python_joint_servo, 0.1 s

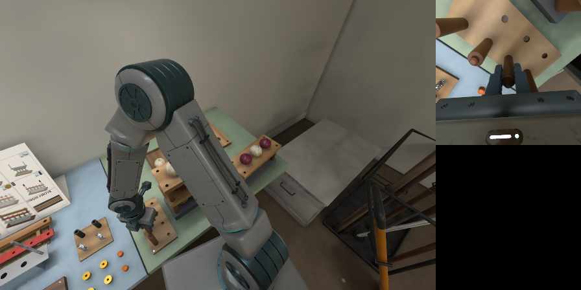R joints -20 34 26 132 -40 22 113, 330 254 73, 0 1 -100, -54 -84 -1, 18. Torso joints 560. Base. Camera -4 117 771, 62 -28 -73, -41 -91 0
arm.servo_j([-0.352, 0.585, 0.461, 2.295, -0.696, 0.390, 1.970])
arm.gripper.move(0.018)
torso.move(0.560)
base.move(0.000, 0.000, 0.000)

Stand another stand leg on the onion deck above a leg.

arm.servo_j([-0.277, 0.519, 0.547, 2.299, -0.616, 0.459, 1.897])
arm.gripper.move(0.009)
